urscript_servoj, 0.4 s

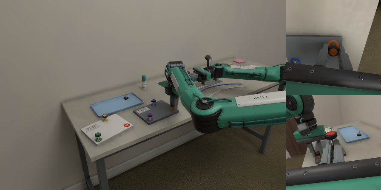R joints 65 -3 -65 47 -37 36 -89, 750 244 147, 17 99 -1, 99 -17 0, 5. L joints 67 47 -63 77 73 -96 109, 682 389 40, -1 0 -100, -99 11 0, 24. Torso joints 560. Camera -41 1001 590, 77 -45 -46, -52 -85 -3
servoj([1.1362, -0.0557, -1.1311, 0.8211, -0.6513, 0.6293, -1.5492]) # right
rq_move(244) # right
servoj([1.1779, 0.8200, -1.1024, 1.3472, 1.2747, -1.6757, 1.9072]) # left
rq_move(200) # left
set_torso([0.560])

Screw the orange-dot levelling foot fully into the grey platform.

servoj([1.1350, -0.0561, -1.1304, 0.8199, -0.6511, 0.6303, -1.5511]) # right
rq_move(245) # right
servoj([1.2067, 0.8308, -1.1533, 1.3477, 1.3047, -1.6506, 1.3045]) # left
rq_move(202) # left
set_torso([0.561])
